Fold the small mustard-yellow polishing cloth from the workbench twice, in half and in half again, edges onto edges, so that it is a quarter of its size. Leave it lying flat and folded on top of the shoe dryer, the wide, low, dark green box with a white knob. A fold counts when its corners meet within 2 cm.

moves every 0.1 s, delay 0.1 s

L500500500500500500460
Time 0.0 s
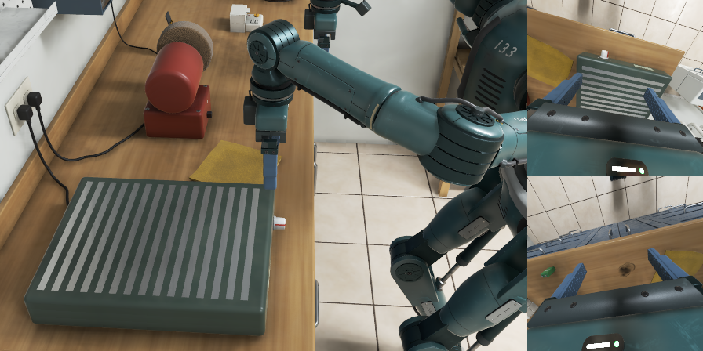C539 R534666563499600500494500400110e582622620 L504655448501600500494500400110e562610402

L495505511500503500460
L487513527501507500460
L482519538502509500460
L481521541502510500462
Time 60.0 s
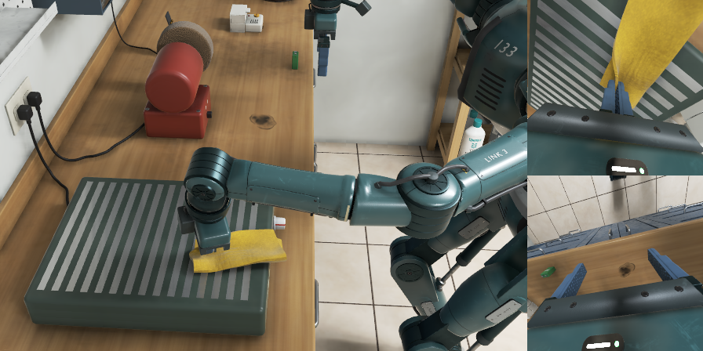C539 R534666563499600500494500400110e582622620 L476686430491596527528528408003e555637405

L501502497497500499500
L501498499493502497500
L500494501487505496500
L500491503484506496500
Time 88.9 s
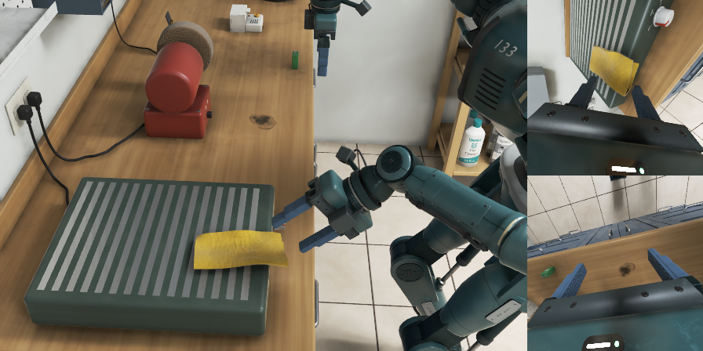C539 R534666563499600500494500400110e582622620 L510679429423564499564577501069e599637372

L498531500
L496524500
L492513500
L488505500
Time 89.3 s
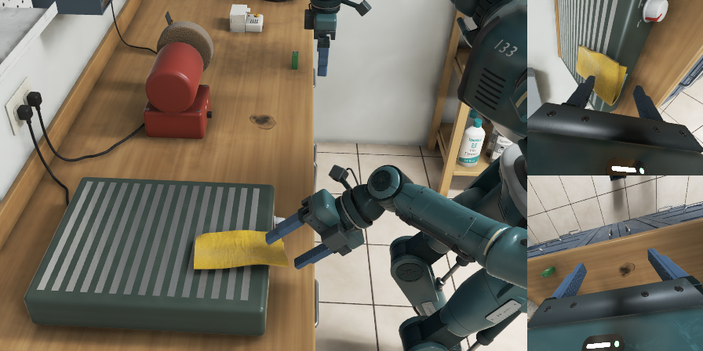C539 R534666563499600500494500400110e582622620 L508689429423564498564577501069e597640372

L485501499e490498503
L484499499e489498504
L485498500
L492495500
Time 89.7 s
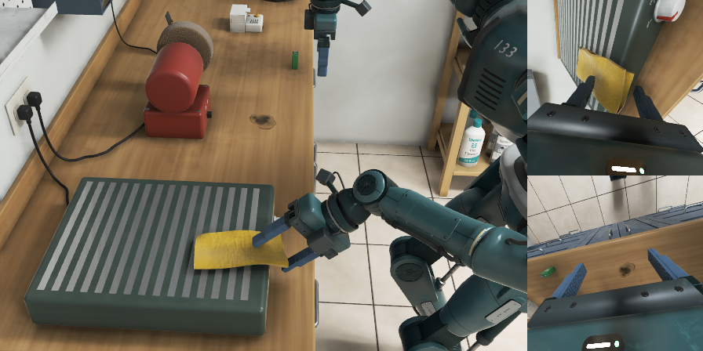C539 R534666563499600500494500400110e582622620 L502690429423564498564577501069e593640374

L497489500
L500486500
L501485500
L501485500
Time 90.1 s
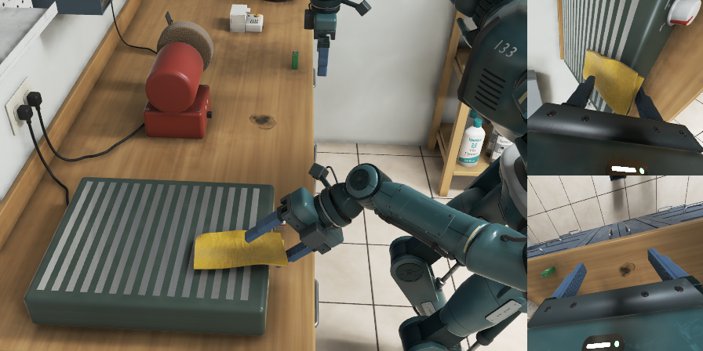C539 R534666563499600500494500400110e582622620 L500686429423564498564577501069e592639374

L501487500
L502491500
L503496500500500500484
L504500500
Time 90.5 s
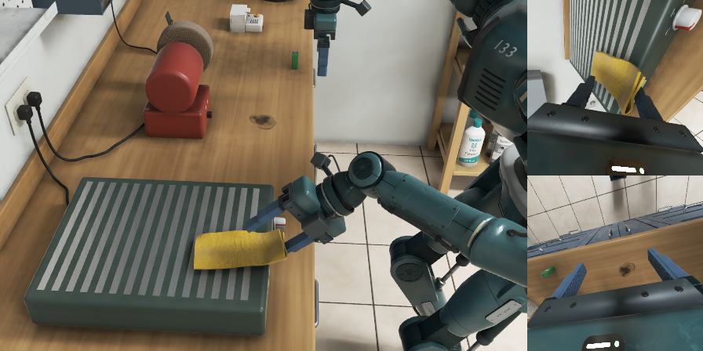C539 R534666563499600500494500400110e582622620 L501680429423564499564577501069e593638374

L504502500500500500475
L504505500
L504506500500500500480
L505506500
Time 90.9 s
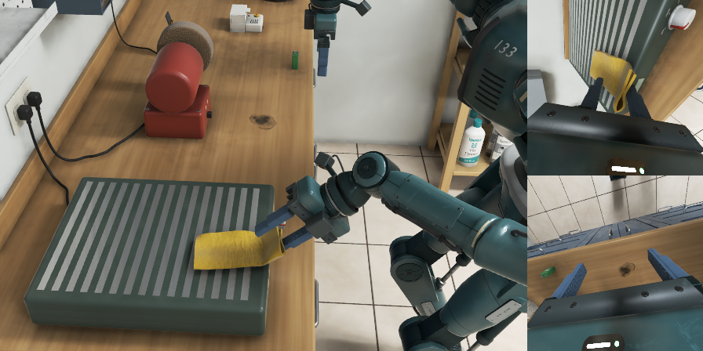C539 R534666563499600500494500400110e582622620 L502681429423564499564577501040e594638373

L505505500500500500469
L505506500
L504505500
L502503500
